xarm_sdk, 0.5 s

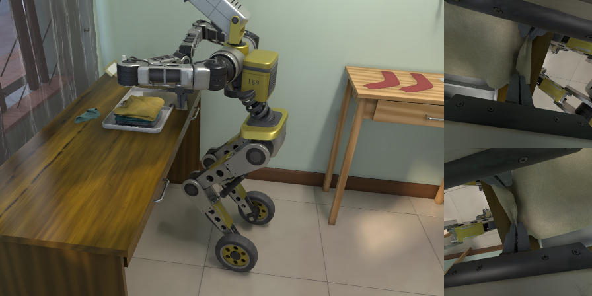R 276 -22 765, -3 12 -99, 98 21 -1, 3. L 255 63 768, 2 -9 -100, -98 -21 0, 2. Base. Camera -402 1469 1484, 27 -82 -51, -94 -34 5
right.set_servo_cartesian([276.4, -22.2, 764.8, -179.6, -7.1, 102.1])
right.set_gripper_position(20)
left.set_servo_cartesian([255.1, 62.7, 767.9, -179.9, -5.2, -77.9])
left.set_gripper_position(14)
base.move(0.0, 0.0, 0.0)

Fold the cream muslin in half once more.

right.set_servo_cartesian([275.7, -23.4, 761.8, -179.4, -6.9, 102.1])
right.set_gripper_position(14)
left.set_servo_cartesian([253.0, 62.8, 769.4, -179.9, -5.0, -77.9])
left.set_gripper_position(269)
base.move(-0.1, 0.0, 0.0)
